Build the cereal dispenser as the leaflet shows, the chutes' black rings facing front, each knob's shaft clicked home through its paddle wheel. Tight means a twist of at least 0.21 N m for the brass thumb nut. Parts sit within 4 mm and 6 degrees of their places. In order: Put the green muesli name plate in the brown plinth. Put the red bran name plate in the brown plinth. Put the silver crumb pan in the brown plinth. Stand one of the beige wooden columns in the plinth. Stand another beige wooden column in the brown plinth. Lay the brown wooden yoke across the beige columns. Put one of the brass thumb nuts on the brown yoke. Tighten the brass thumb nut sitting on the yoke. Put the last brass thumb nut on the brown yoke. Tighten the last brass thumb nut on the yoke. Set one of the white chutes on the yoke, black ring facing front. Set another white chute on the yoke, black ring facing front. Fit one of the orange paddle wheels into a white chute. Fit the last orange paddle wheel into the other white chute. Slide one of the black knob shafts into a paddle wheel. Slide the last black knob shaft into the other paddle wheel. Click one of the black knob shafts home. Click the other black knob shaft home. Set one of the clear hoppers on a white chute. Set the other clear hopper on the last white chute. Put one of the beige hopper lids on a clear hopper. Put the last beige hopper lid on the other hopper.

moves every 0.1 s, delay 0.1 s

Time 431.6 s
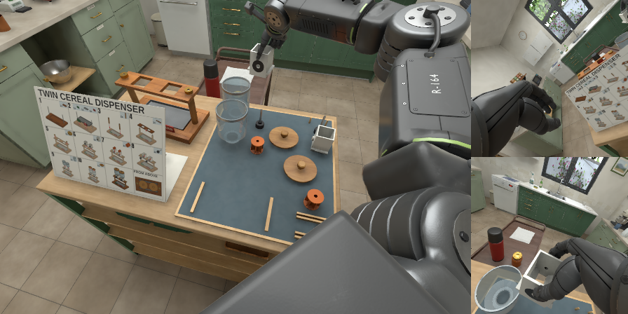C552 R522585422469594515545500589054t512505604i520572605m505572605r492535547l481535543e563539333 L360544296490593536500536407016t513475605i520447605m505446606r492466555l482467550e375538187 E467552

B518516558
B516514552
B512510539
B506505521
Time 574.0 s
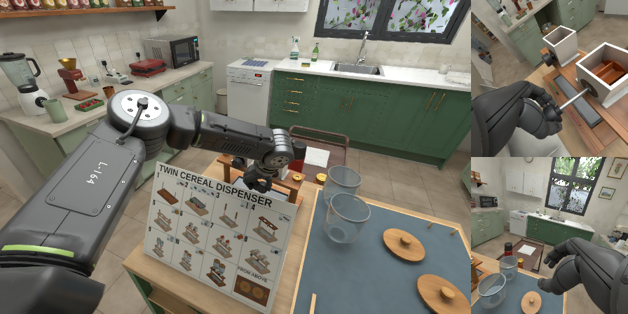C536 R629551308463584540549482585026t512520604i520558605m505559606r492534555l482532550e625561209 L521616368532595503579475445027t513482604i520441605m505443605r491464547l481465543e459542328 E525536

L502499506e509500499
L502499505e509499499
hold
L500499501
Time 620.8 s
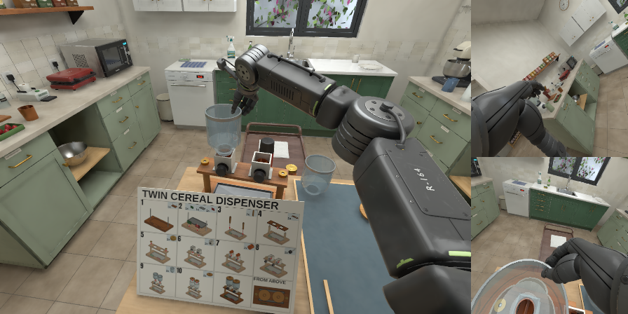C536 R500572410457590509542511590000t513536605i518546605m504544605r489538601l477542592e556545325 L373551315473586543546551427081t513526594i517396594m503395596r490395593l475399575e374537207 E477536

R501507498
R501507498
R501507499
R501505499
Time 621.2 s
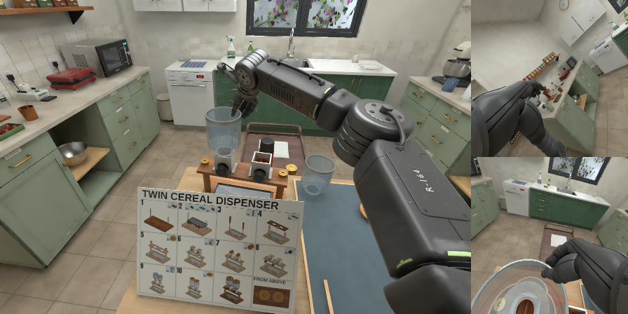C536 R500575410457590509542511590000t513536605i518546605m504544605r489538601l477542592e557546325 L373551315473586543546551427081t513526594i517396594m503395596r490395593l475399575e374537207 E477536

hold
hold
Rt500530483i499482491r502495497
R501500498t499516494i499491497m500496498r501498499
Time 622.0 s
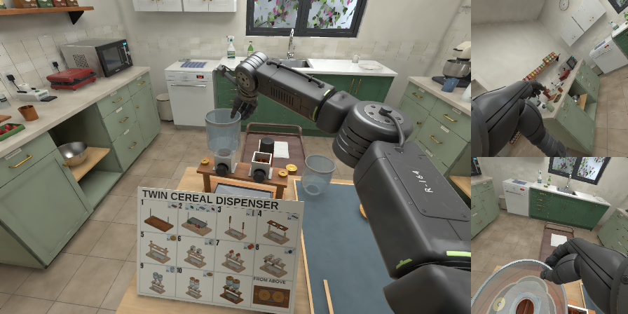C536 R500576410457590509542511590001t513533605i518548605m503546605r489539601l477542592e557546326 L373551315473586543546551427081t513526594i517396594m503395596r490395593l475399575e374537207 E477536

Rt500498499i500503500m500504500r500504500l500504500
Rt499490499i500509500m500509500r500510500l500513500
Rt499486500i500513500m500513500r500518501l500515500
Rt500489500i500509500m500509500l500510500
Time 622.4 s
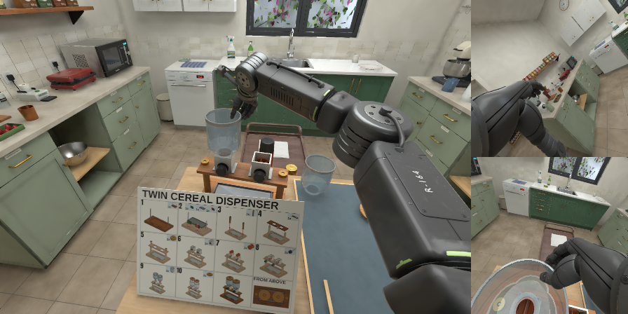C536 R500576410457590509542511590018t512525604i518556605m503555605r489550601l477554592e557546325 L373551315473586543546551427081t513526594i517396594m503395596r490395593l475399575e374537207 E477536

Ri500503500m500505500r500510501l500507500
hold
hold
hold
hold
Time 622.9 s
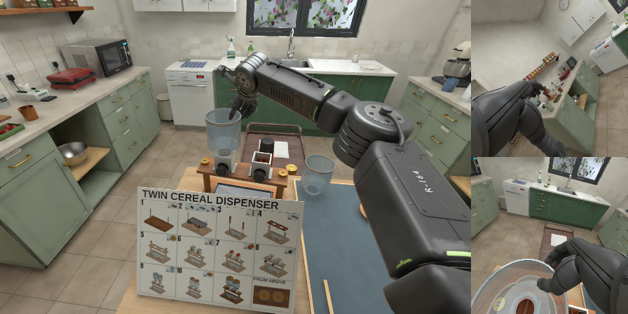C536 R500576410457590509542511590028t513519604i518559605m503560605r489560602l477561592e557546325 L373551315473586543546551427081t513526594i517396594m503395596r490395593l475399575e374537207 E477536

R503486500
R505472501
R512460504500501500500
R521457507500503500500
R534458511500506501500
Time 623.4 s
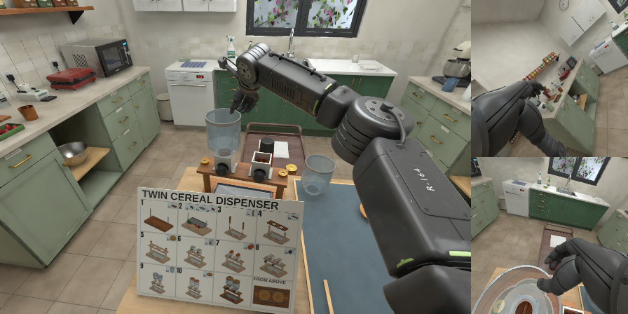C536 R502567411457590509542511590028t513519604i518559605m503560605r489560602l477561592e555542325 L373551315473586543546551427081t513526594i517396594m503395596r490395593l475399575e375537207 E477536

R547463514500509501500
R558474516500512501500
R564487516500513500500e507491498
R565504514500513499500
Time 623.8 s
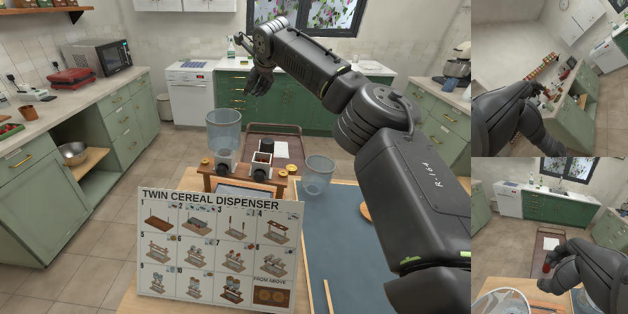C536 R516557416457589513551512585028t513519604i518559605m503560605r489560602l477561592e556538324 L373551315473586543546551427081t513526594i517396594m503395596r490395593l475399575e375537207 E477536

R565517511500512499500
R564527508500512499500
R563532505501511498500
R562534502501511497500
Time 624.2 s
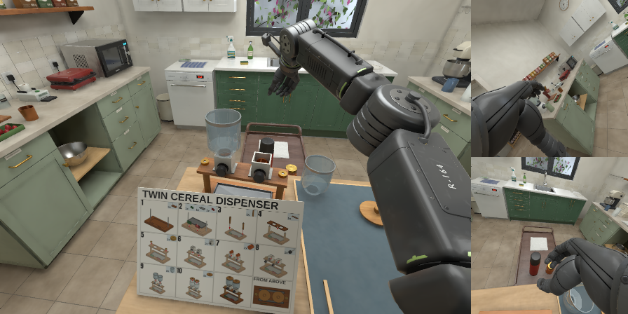C536 R536562420460590518562512578028t513519604i518559605m503560605r489560602l477561592e565542323 L373551315473586543546551427081t513526594i517396594m503395596r490395593l475399575e374538207 E477536

R562534500501511497500
R561536497501510497500
R559538496501509497500e530515491
R555542494501509496500
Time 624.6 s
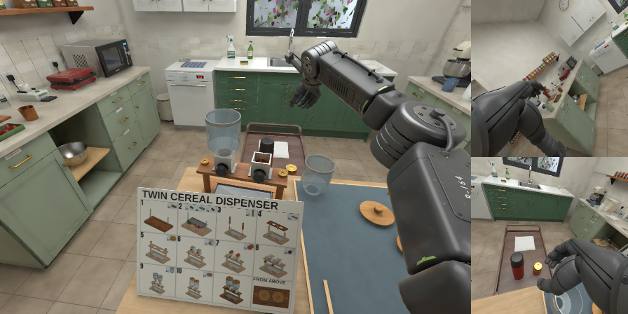C536 R556573420465591524571509570028t513519604i518559605m503560605r489560602l477561592e576547320 L373551315473586543546551427081t513526594i517396594m503395596r490395593l475399575e374538207 E477536

R552546493501508496500
R548550492501507496500
R545553492501507496500
R543555491501506496500
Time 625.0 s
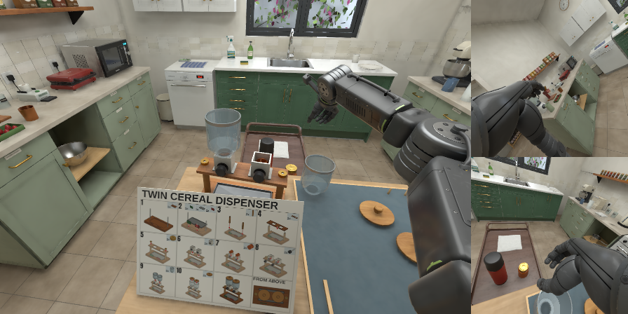C536 R572588419471592528577505564028t513519604i518559605m503560605r489560602l477561592e585553316 L373551315473586543546551427081t513526594i517396594m503395596r490395593l475399575e374537207 E477536

R541556491501506496500
R540557491501506496500
R538554491501506497500
R527539493
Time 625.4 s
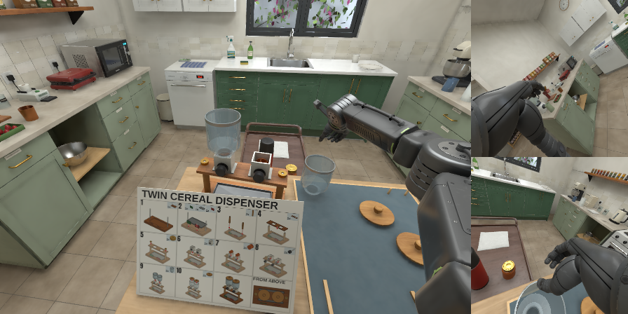C536 R586607417477592530581501558028t513519604i518559605m503560605r489560602l477561592e589560314 L373551315473586543546551427081t513526594i517396594m503395596r490395593l475399575e374537207 E477536

R515521495
R506508497500501499500
hold
hold
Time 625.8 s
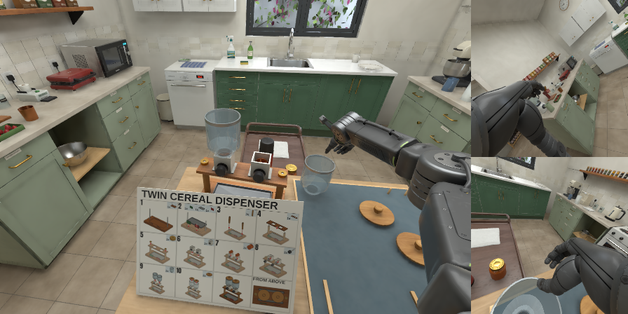C536 R591615415479593531583500556028t513519604i518559605m503560605r489560602l477561592e589563313 L373551315473586543546551427081t513526594i517396594m503395596r490395593l475399575e374537207 E477536

hold
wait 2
R499498499
R498498499
hold
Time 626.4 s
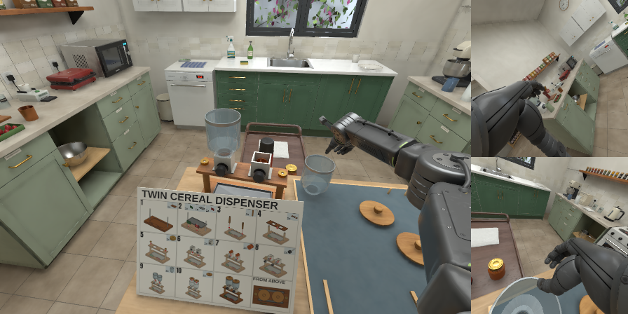C536 R591615416479593531583500556028t513519604i518559605m503560605r489560602l477561592e589563313 L373551315473586543546551427081t513526594i517396594m503395596r490395593l475399575e374537207 E477536

hold
hold
hold
R500511498e496502501
R500523498e493508503
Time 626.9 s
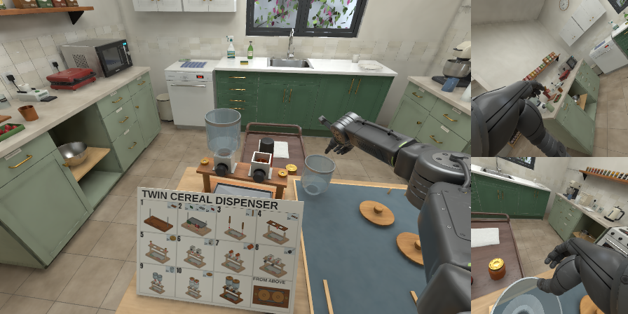C536 R591615416479593531583500556028t513519604i518559605m503560605r489560602l477561592e589563314 L373551315473586543546551427081t513526594i517396594m503395596r490395593l475399575e374537207 E477536

R500531498500500501500e491510503
R500531498
R500526498
R500519498
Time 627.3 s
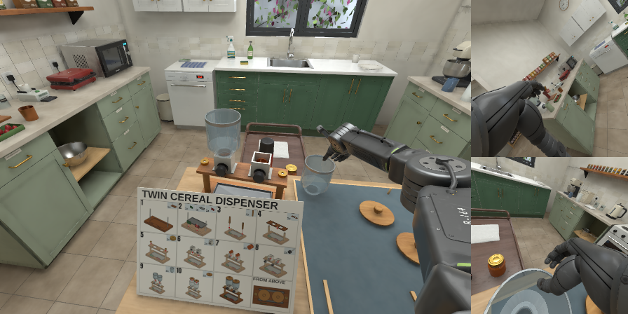C536 R591625415479593531583500556028t513519604i518559605m503560605r489560602l477561592e587566315 L373551315473586543546551427081t513526594i517396594m503395596r490395593l475399575e374537207 E477536

hold
R500505498
hold
hold
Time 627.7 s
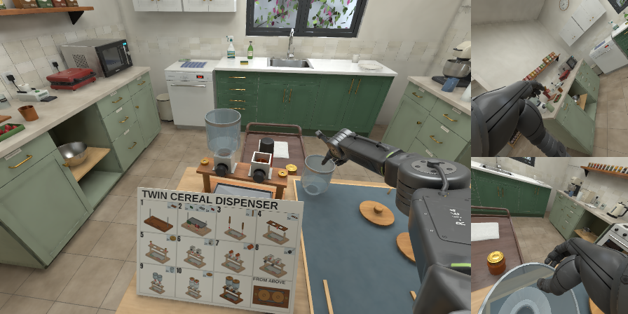C536 R591628415479593531583501556028t513519604i518559605m503560605r489560602l477561592e586567315 L373551315473586543546551427081t513526594i517396594m503395596r490395593l475399575e374537207 E477536

hold
R500499498t500503500i500497500m500498500r501497500l500499500
Rt500505500i500495500m500495500r501495500l500496500
Rt500505500i500495500r500495500
Rt500504500i500494500m500495500r500495500l500496499
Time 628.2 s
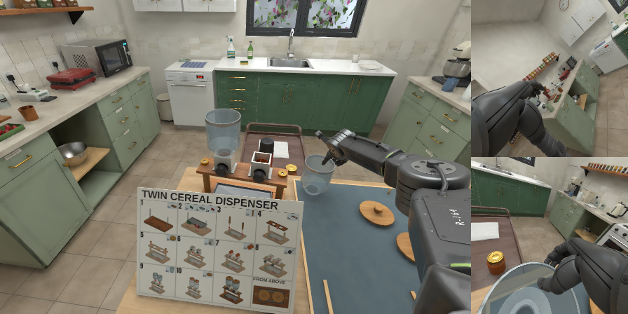C536 R591628415479593531583501556021t513522604i518556605m503556605r490556602l477559592e586567315 L373551315473586543546551427081t513526594i517396594m503395596r490395593l475399575e374537207 E477536

Rt500504500i500494500m500495500r500495500l500494499
Ri500494500m500495500r500495500l500495500
Rt500504500i500494500m500495500r500495500l500496500
Rt500504500i500494500m500495500r500495500l500495500
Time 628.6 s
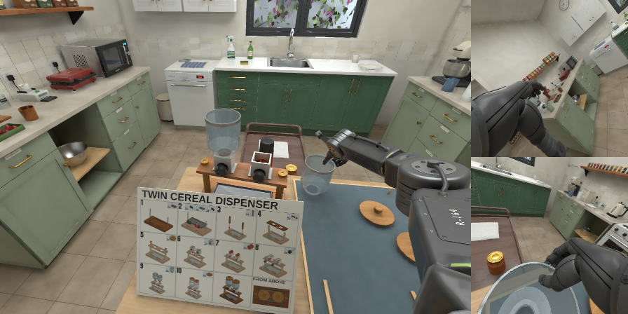C536 R591628415479593531583501556010t513526604i518549606m503550605r490550602l477553592e586568315 L373551315473586543546551427081t513526594i517396594m503395596r490395593l475399575e374537207 E477536

Rt500504500i500494500m500495500r500495500l500495500
Rt499504500m500495500r500495500l500495500
Rt499504500i500498499m500495500r500496500l500495500
Rt500502500i500498499m500498500r500497500l500496500
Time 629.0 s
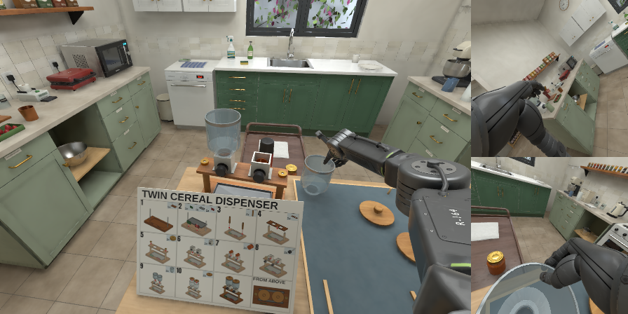C536 R591628415479593531583501556001t513531605i518544606m503545605r490544602l477547592e586567315 L373551315473586543546551427081t513526594i517396594m503395596r490395593l475399575e374537207 E477536

Rt502513495i499491497m500498498r500495500l500494500
Rt503525488i498485494m501495496
Rt505533481i497480490m501491495
Rt505531482r501494497
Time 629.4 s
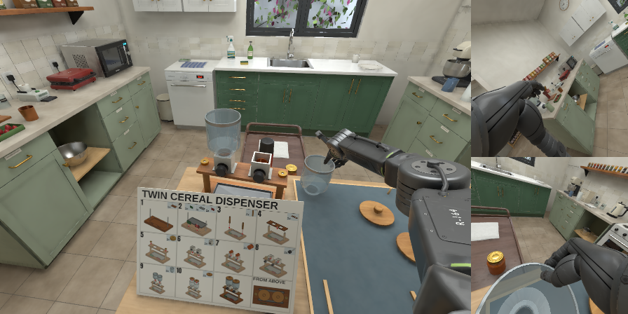C536 R591628415479593531583500556000t513533604i518542606m504544605r489540603l476540592e586567315 L373551315473586543546551427081t513526594i517396594m503395596r490395593l475399575e374537207 E477536

Rt505531482i497479489m500491495r502493496
hold
Rr501496498
hold
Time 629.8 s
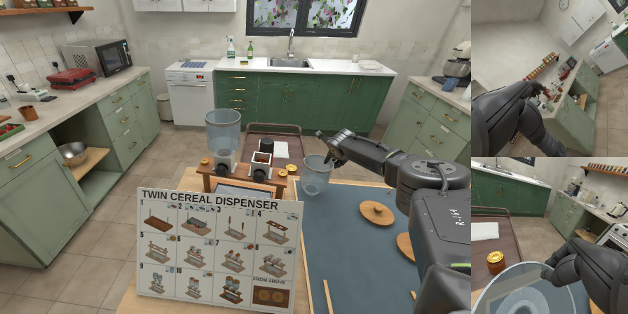C536 R591628415479593531583500556000t513533604i518542606m504542604r490538602l476540592e586567315 L373551315473586543546551427081t513526594i517396594m503395596r490395593l475399575e374537207 E477536

hold
R499485499
R496471499500499500500
R489454499500497501500
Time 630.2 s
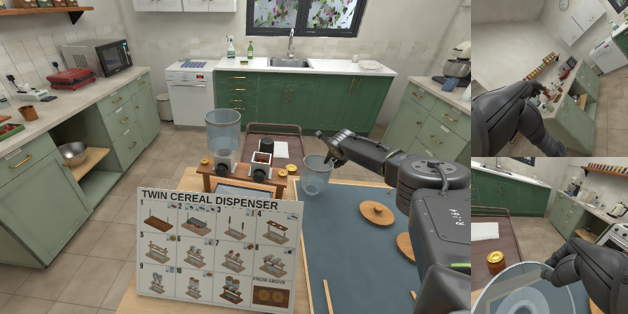C536 R591626415479593531583500556000t513533604i518542606m504542604r489538602l476540592e587566314 L373551315473586543546551427081t513526594i517396594m503395596r490395593l475399575e374537207 E477536

R480443500499495501500t504532481m500492496
R474437500498494502500
R470435501498493502500
R468435501498493502500e493476505 Le500499501
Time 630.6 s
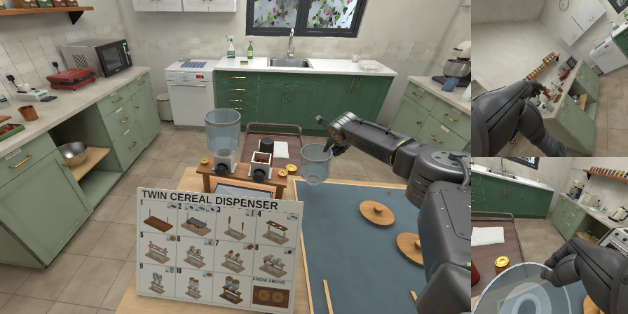C536 R585609416476593529580502560000t513533604i518542606m502542604r489538602l476540592e588560314 L373551315473586543546551427081t513526594i517396594m503395596r490395593l475399575e374537207 E477536

R466436501498492503500e490474505
R463438500498491503500
R461440499498490503500m502494497
R456444498498488503500
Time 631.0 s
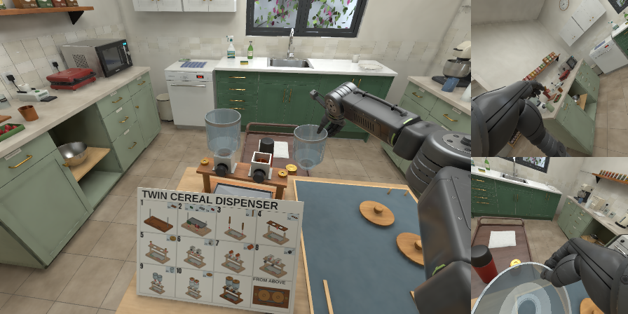C536 R574590417471593524574505567000t513533604i518542606m502542604r489538602l476540592e586552316 L373551315473586543546551427081t513526594i517396594m503395596r490395593l475399575e374537207 E477536

R451448496498486503500
R448452494498485502500
R447454492498484502500
R446454489498483502500
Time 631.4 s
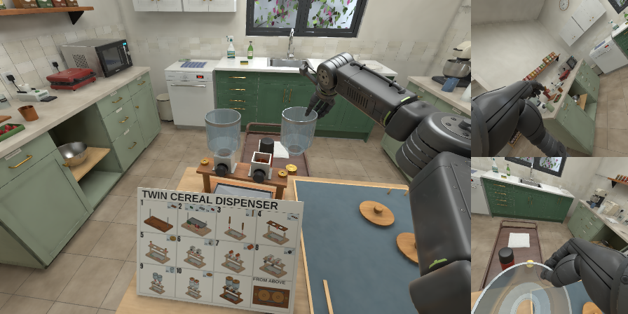C536 R558574416466592518564509577000t513533604i518542606m504542605r489538602l476540592e580546318 L373551315473586543546551427081t513526594i517396594m503395596r490395593l475399575e374537207 E477536

R446457486498481502500
R445470482499479501500
R445487478500478501500e493495502
R446508476500477500500e500504500
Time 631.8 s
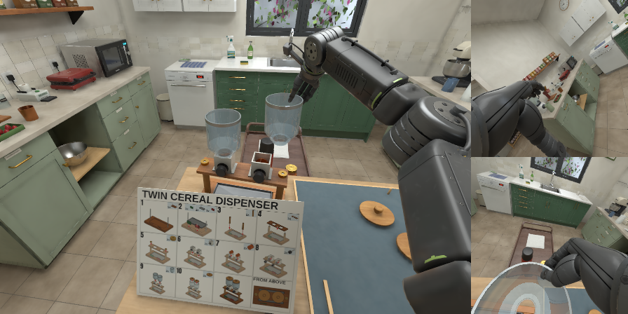C536 R541562412462592509546511588000t513533604i518542606m504542605r489538602l476540592e575542320 L373551315473586543546551427081t513526594i517396594m503395596r490395593l475399575e374537207 E477536

R451522475500478500500e504510500
R466522481500484500500
R481515488
hold
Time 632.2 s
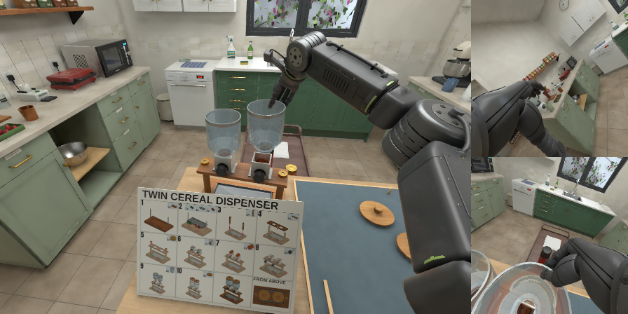C536 R526567405462592501526510596000t513533604i518542606m504542605r489538602l476540592e577545320 L373551315473586543546551427081t513526594i517396594m503395596r490395593l475399575e374537207 E477536

hold
hold
hold
hold
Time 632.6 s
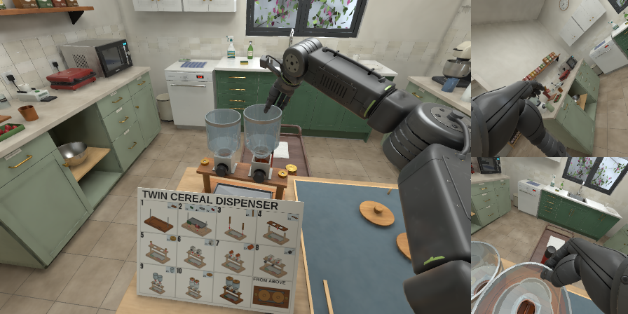C536 R525569405461592500524510596000t513533604i518542606m504542605r489538602l476540592e577545319 L373551315473586543546551427081t513526594i517396594m503395596r490395593l475399575e374537207 E477536

hold
hold
R502499498
hold
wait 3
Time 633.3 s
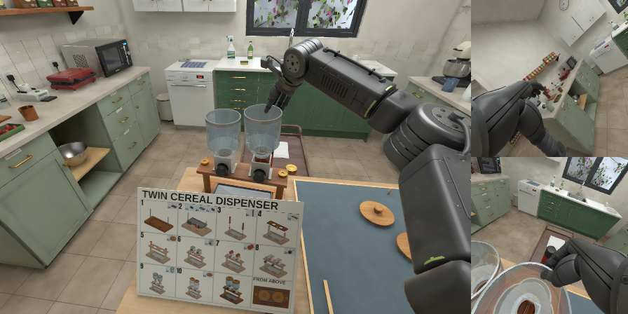C536 R525569405461592500524510596000t513533604i518542606m504542605r489538602l476540592e577545319 L373551315473586543546551427081t513526594i517396594m503395596r490395593l475399575e374537207 E477536

R504501498498500503500
R507503498497500506500
R508503498
R506502498
hold
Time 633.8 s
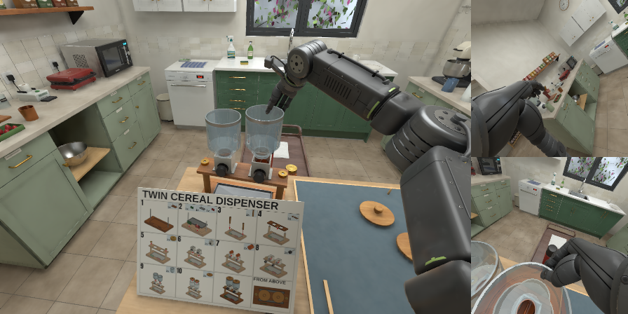C536 R527570404457590498524513596000t513533604i518542606m504542605r489538602l476540592e579546319 L373551315473586543546551427081t513526594i517396594m503395596r490395593l475399575e374537207 E477536

hold
hold
hold
hold
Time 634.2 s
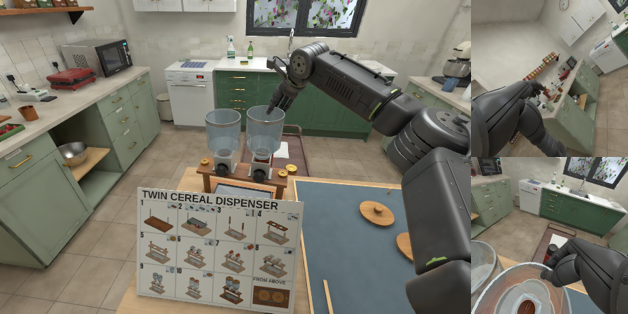C536 R527570404457590498524514596000t513533604i518542606m504542605r489538602l476540592e579547319 L373551315473586543546551427081t513526594i517396594m503395596r490395593l475399575e374537207 E477536

R501500498
R500502498
R500505498
R500506498
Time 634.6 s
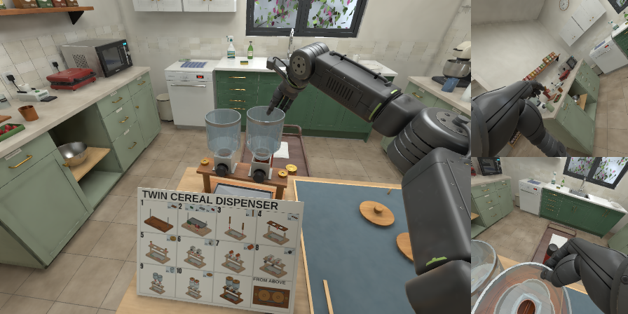C536 R527571404457590498524514596000t513533604i518542606m504542605r489538602l476540592e579547319 L373551315473586543546551427081t513526594i517396594m503395596r490395593l475399575e374537207 E477536

R500507498
R501507498
R501507498
R501507498
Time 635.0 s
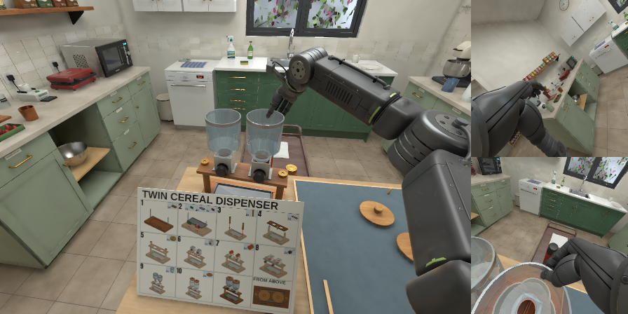C536 R527573404457590498524514596000t513533604i518542606m504542605r489538602l476540592e580548319 L373551315473586543546551427081t513526594i517396594m503395596r490395593l475399575e374537207 E477536

R500506498
R500506499
R500504499
hold
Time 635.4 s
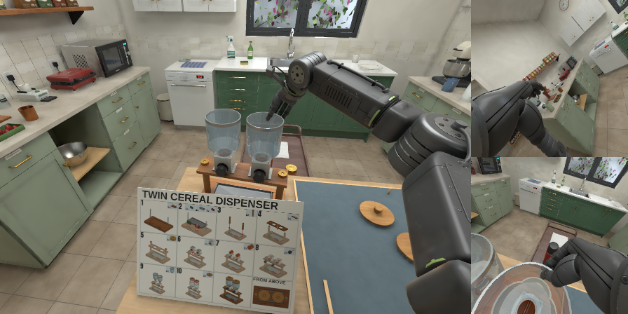C536 R527576404457590498524514596000t513533604i518542606m504543605r489538602l476540592e580549319 L373551315473586543546551427081t513526594i517396594m503395596r490395593l475399575e374537207 E477536

hold
R500500498
hold
hold
Rt502523489i498486493m500496498r501498499
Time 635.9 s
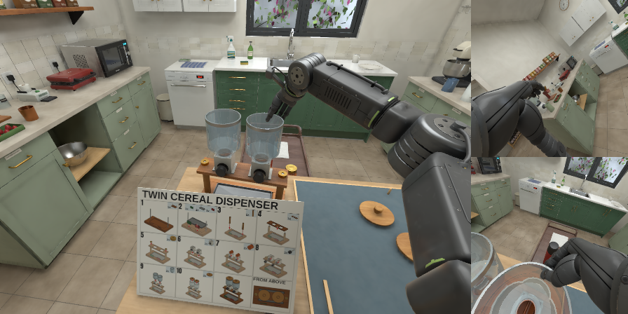C536 R527576404457590498524514596000t513533604i518542606m504542605r490538602l476540592e580549319 L373551315473586543546551427081t513526594i517396594m503395596r490395593l475399575e374537207 E477536

Rt500506498i500497499m500499500r500499500
Rt500499500i500501500m500501500r500501500l500501500
Rt500499500i499501500m500502500r500502500l500502500
Rt500499500i500502500m500502500r500503500l500503500
Rt500499499i500503500m500503500r500503500l500503500
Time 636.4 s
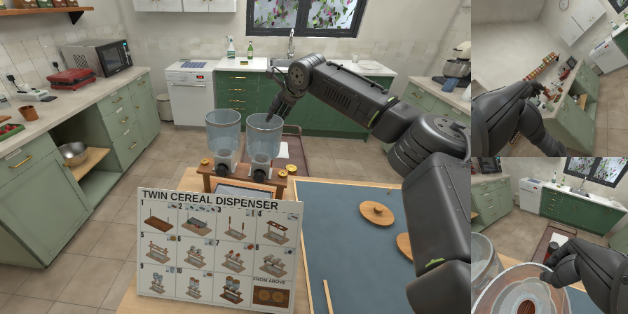C536 R527576404457590498524514596002t513530605i518544606m504544605r489540602l476542592e580549319 L373551315473586543546551427081t513526594i517396594m503395596r490395593l475399575e374537207 E477536

Rt500494499i500510500m500507500r500508500l499508500
Rt500489500i499514500m500512501r500516500l499516500
Ri499513500m500512501l500516500
Ri500507499r500510500l501509500
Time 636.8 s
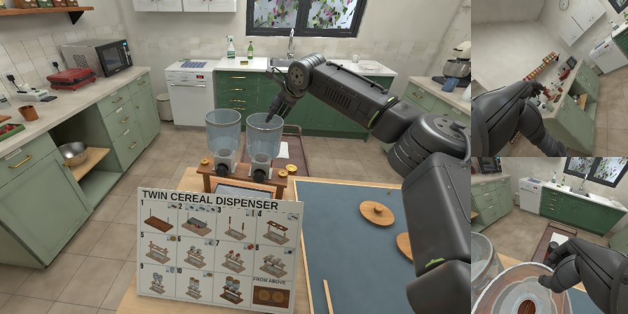C536 R527576404457590498524514596023t513521604i518557606m504556605r489554602l476556592e580549319 L373551315473586543546551427081t513526594i517396594m503395596r490395593l475399575e374537207 E477536

Ri500502500r500506500l501505500
Rt499499500
Rt499500500
hold
hold
